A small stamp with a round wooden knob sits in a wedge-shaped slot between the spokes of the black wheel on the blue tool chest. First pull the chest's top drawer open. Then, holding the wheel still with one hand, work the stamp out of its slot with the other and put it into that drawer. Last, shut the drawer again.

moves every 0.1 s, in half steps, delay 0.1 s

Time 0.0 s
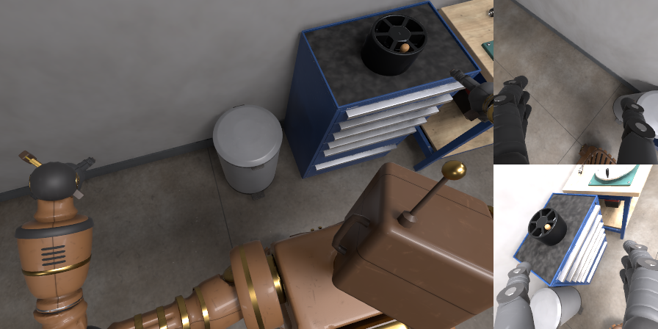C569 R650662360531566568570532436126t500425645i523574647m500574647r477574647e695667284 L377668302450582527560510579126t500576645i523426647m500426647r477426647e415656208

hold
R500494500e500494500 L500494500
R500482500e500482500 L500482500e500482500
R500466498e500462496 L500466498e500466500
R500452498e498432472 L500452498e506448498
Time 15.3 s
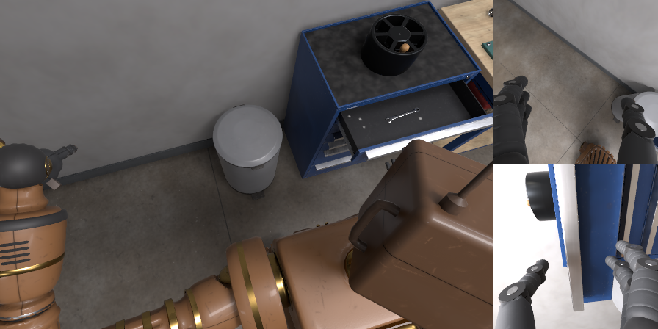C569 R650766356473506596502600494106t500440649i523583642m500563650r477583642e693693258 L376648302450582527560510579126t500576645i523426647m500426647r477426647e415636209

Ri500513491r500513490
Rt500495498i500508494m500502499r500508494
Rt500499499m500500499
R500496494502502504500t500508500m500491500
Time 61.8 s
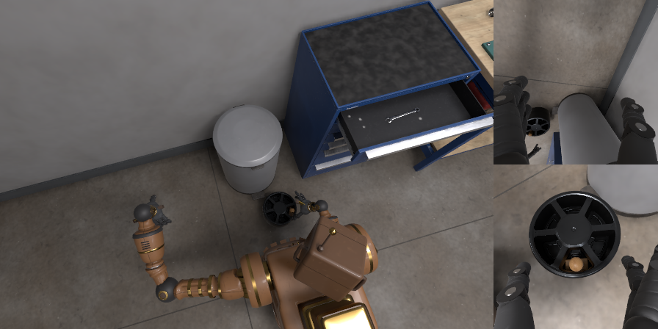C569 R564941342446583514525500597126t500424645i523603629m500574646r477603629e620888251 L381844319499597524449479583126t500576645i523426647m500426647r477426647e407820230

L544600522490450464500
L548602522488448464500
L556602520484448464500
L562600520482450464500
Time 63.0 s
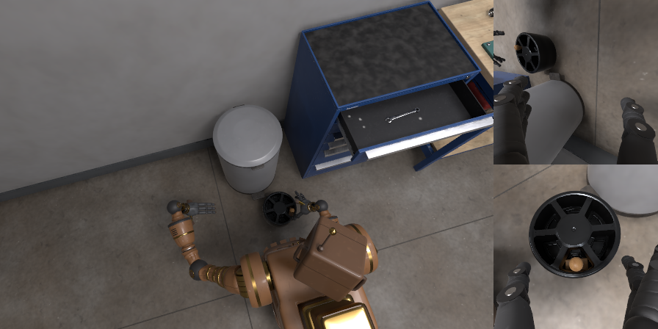C569 R564941342446583514525500597126t500424645i523603629m500574646r477603629e620888251 L428907330555583507419555479126t500576645i523426647m500426647r477426647e434866250

L604564505460466474500
L606558505460468476500
L608552503460470478500
L608546501460474478500
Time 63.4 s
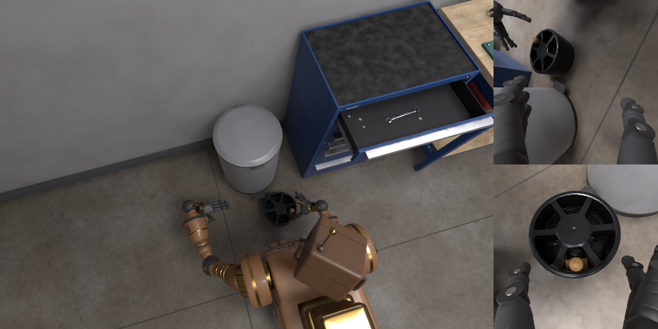C569 R564941342446583514525500597126t500424645i523603629m500574646r477603629e620888251 L455922331571571498443555439126t500576645i523426647m500426647r477426647e449876254

L606540501460476480500
L602534501460480482500
L598528501462482484500
L594524501466484486500
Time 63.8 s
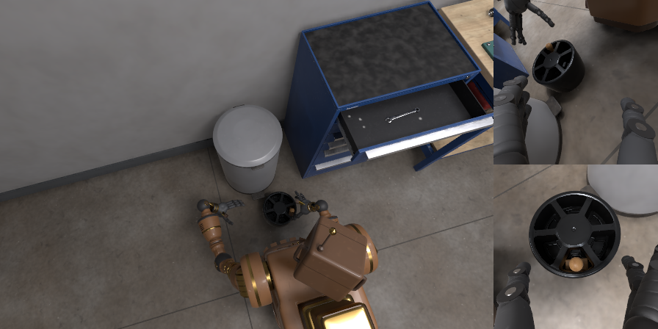C569 R564941342446583514525500597126t500424645i523603629m500574646r477603629e620888251 L475929331580560491460542419126t500576645i523426647m500426647r477426647e462882258

L588520499468486488500
L584514499470488488500
L578510497472490490500
L572508497474492490500
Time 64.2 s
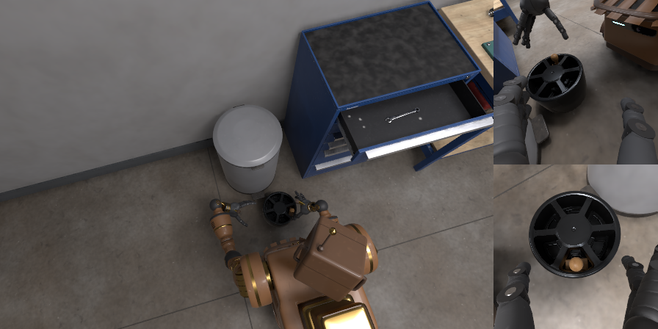C569 R564941342446583514525500597126t500424645i523603629m500574646r477603629e620888251 L494932331586549487472524407126t500576645i523426647m500426647r477426647e474885260

L564506498476494492500
L558504498478496494500
L550502498482496494500
L542500500486496496500
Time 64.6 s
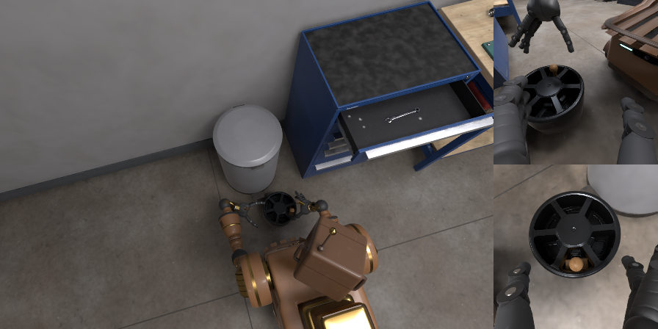C569 R564941342446583514525500597126t500424645i523603629m500574646r477603629e620888251 L508933330589542482477508403126t500576645i523426647m500426647r477426647e482886262

L534500500488498496500
L524498500490498498500
L516498500494498498500
L508500498
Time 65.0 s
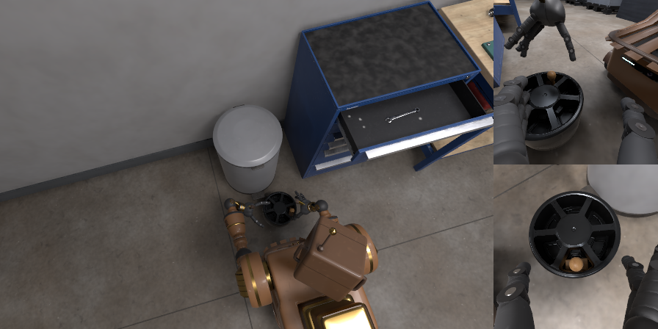C569 R564941342446583514525500597126t500424645i523603629m500574646r477603629e620888251 L515933330590538480479500402126t500576645i523426647m500426647r477426647e485887263

hold
L500498500
hold
hold
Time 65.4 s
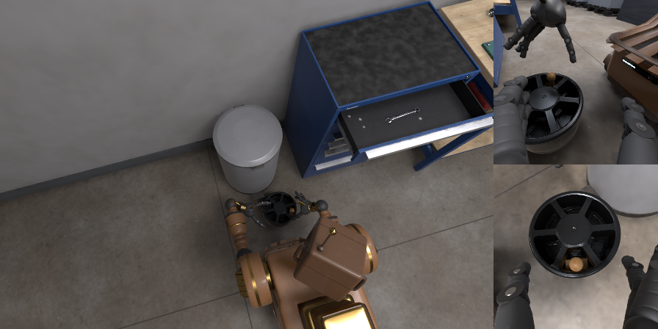C569 R564941342446583514525500597126t500424645i523603629m500574646r477603629e620888251 L515933330591537480479500402126t500576645i523426647m500426647r477426647e485887263

R500502500t500506500m500494500 L510506502t500494500i500506500m500506500r500506500
R500504500t500512500m500488500 L522512506t500488500i500512500m500512500r500512500
R500504500t500512500m500488500 L526512508t500488500i500512500m500512500r500512500
R500504500t500510500m500489500 L524512508t500490500i500511500m500511500r500511500
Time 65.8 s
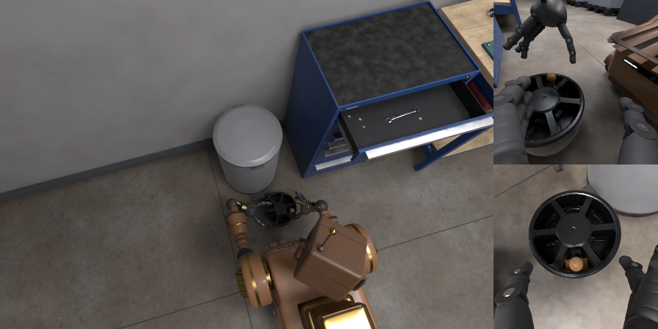C569 R564942342446583514525500597115t500432646i523603629m500565647r477603629e620888251 L518935331591537480479500402115t500568645i523435647m500435647r477435647e488886264

R500504500t500508500m500489500 L524512506t500493500i500511500m500511500r500511500
R498504500m500488500 L524512506t500494500i500511500m500511500r500511500
R498506500t500506499m500488500 L526512506t500494500i500511500m500511500r500511500
R500506500t500506499m500488500 L526512506t500493500i500511500m500511500r500511500
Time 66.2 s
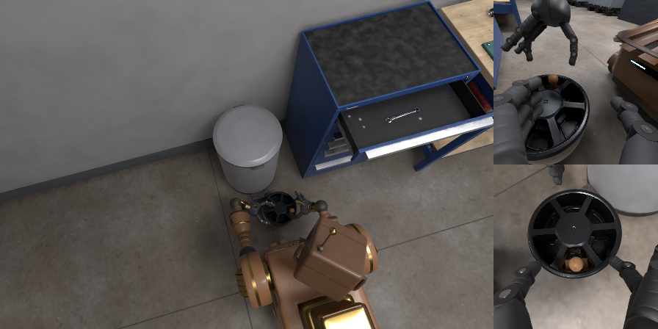C569 R563943342446583514525500597093t500441646i523603629m500552647r477603629e619888251 L524938332591537480479500402094t500559646i523448647m500448647r477448647e491886266

R500504500t500508499m500488500 L524512508t500492499i500511500m500511500r500511500
R500504500t500508500m500488500 L524512508t500491499i500511500m500511500r500511500
R500504500t500509500m500488500 L524512506t500491500i500512500m500512500r500512500
R500504500t500509500m500488500 L524512506t500490500i500511500m500511500r500511500
